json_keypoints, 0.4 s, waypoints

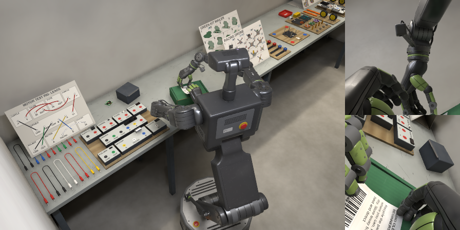R 555 12 931, 0 1 -100, 9 100 1, 24, tips 19 29 123, 21 69 125, 4 68 124, -12 65 122, -28 67 109. L 450 1 965, 92 5 -39, -39 -3 -92, 29, tips 15 -25 124, 21 -69 125, 4 -69 125, -12 -69 122, -27 -72 109. Base. Camera -948 605 2212, 68 -22 -69, -34 -94 -3
{"right": {"points": [556.0, 11.0, 1050.9, 553.5, -10.1, 930.7, 557.3, 34.0, 931.1], "thumb": [18.6, 29.2, 123.3], "index": [20.7, 68.8, 124.6], "middle": [4.2, 68.2, 124.4], "ring": [-12.2, 65.5, 121.5], "little": [-27.7, 67.1, 109.1]}, "left": {"points": [339.6, -4.9, 1011.9, 440.5, 0.4, 942.7, 459.6, 1.8, 988.1], "thumb": [14.9, -24.8, 124.5], "index": [21.4, -69.0, 124.9], "middle": [3.7, -69.1, 125.0], "ring": [-12.5, -69.1, 121.6], "little": [-27.2, -71.6, 109.3]}, "base": [0.0, 0.0, 0.000]}

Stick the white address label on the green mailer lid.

{"right": {"points": [548.9, 8.3, 1067.7, 545.9, -18.7, 947.8, 550.4, 35.0, 947.7], "thumb": [14.6, 22.3, 124.3], "index": [20.8, 72.4, 125.3], "middle": [4.2, 71.2, 125.4], "ring": [-12.7, 72.5, 121.5], "little": [-27.7, 74.1, 109.1]}, "left": {"points": [337.5, 24.9, 1047.8, 429.5, 30.9, 965.9, 456.3, 33.3, 1015.9], "thumb": [14.9, -20.5, 124.5], "index": [21.4, -72.4, 124.9], "middle": [3.7, -72.5, 125.0], "ring": [-12.5, -73.7, 121.6], "little": [-27.2, -75.0, 109.3]}, "base": [0.1, -0.1, 0.000]}
